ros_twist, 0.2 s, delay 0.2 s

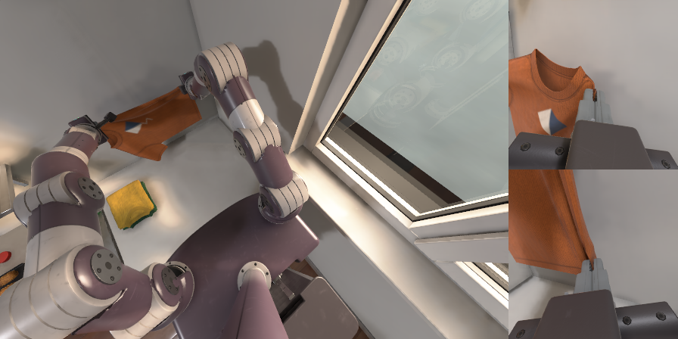R 722 -208 374, 88 2 -48, 48 1 88, 4. L 719 182 377, 86 2 -50, 50 0 86, 4. Base. Camera -6 -38 890, 35 -27 -90, -61 -79 0

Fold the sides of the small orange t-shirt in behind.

right_twist: {linear: {x: -0.007, y: -0.003, z: -0.013}, angular: {x: 0.00, y: 0.00, z: 0.00}}
right_gripper: {position: 0.000}
left_twist: {linear: {x: -0.012, y: 0.008, z: -0.011}, angular: {x: 0.00, y: 0.00, z: 0.00}}
left_gripper: {position: 0.005}
cmd_vel: {linear: {x: 0.000, y: 0.000}, angular: {z: 0.00}}
